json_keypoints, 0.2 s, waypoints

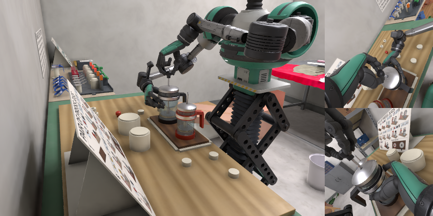R 391 -54 121, -60 73 -34, 77 64 -1, 79, tips 15 0 125, 23 96 127, 7 91 126, -10 43 56, -22 41 51. L 384 -51 253, 0 0 -100, -84 55 0, 18, tips 16 -30 123, 24 -63 124, 6 -64 125, -10 -41 65, -21 -39 58. Base. Camera 799 831 466, -38 -85 -36, -92 40 1
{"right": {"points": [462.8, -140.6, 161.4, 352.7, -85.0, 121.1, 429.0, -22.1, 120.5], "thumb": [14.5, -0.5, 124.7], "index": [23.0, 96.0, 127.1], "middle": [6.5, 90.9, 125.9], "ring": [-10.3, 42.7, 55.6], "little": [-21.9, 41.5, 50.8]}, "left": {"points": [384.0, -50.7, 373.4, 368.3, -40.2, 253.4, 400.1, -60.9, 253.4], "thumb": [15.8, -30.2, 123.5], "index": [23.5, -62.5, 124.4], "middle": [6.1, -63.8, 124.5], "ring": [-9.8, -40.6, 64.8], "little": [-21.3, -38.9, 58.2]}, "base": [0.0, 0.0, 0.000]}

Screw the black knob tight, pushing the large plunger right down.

{"right": {"points": [462.6, -140.4, 161.7, 358.4, -80.1, 120.7, 423.2, -26.6, 120.8], "thumb": [16.0, 49.6, 116.7], "index": [23.6, 84.7, 128.3], "middle": [5.5, 72.2, 123.8], "ring": [-10.6, 42.2, 56.1], "little": [-21.3, 40.6, 51.6]}, "left": {"points": [385.1, -50.2, 374.1, 379.8, -40.7, 254.1, 390.8, -59.5, 254.1], "thumb": [18.8, -61.2, 110.5], "index": [21.4, -47.8, 118.9], "middle": [5.0, -48.3, 117.0], "ring": [-9.8, -40.6, 61.8], "little": [-20.3, -38.9, 56.3]}, "base": [0.0, 0.1, 0.000]}
